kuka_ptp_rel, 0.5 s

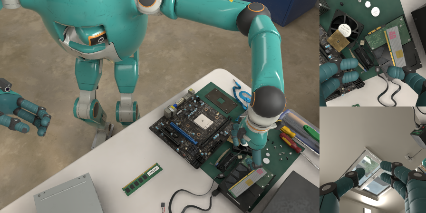R joints 111 62 -71 104 -12 -10 -30, 635 59 352, 53 85 6, -57 41 -71, 26, tips 0 -22 146, 12 21 147, -12 21 147. L joints 68 94 -37 79 -85 90 24, 508 538 93, 1 -1 -100, 95 32 0, 44, tips 0 31 130, 12 -30 130, -12 -30 130. Torso joints 353. Camera 930 337 835, -61 -5 -79, -9 100 0

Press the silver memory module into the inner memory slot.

R: PTP_REL {A1 -7.18, A2 1.72, A3 3.99, A4 1.93, A5 -12.03, A6 12.29, A7 -9.52}
R: GRIP(25.8)
L: PTP_REL {A1 3.89, A2 -4.57, A3 -1.04, A4 -7.52, A5 -3.38, A6 2.07, A7 4.40}
L: GRIP(44.0)
